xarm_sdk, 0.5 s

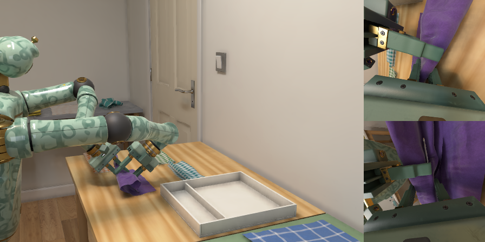R 505 -47 48, -74 9 -67, 67 0 -74, 46. L 515 -5 42, 66 -10 -75, -75 0 -66, 19. Base. Camera 189 -1307 521, 39 90 -21, 92 -40 -1
right.set_servo_cartesian([505.3, -46.9, 48.0, -132.0, -3.4, 85.8])
right.set_gripper_position(359)
left.set_servo_cartesian([515.2, -4.8, 41.7, -138.4, -4.4, -93.6])
left.set_gripper_position(144)
base.move(0.0, 0.0, 0.0)

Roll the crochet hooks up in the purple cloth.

right.set_servo_cartesian([505.8, -46.1, 48.4, -132.4, -3.7, 85.9])
right.set_gripper_position(450)
left.set_servo_cartesian([515.0, -5.3, 41.0, -139.2, -4.7, -93.9])
left.set_gripper_position(82)
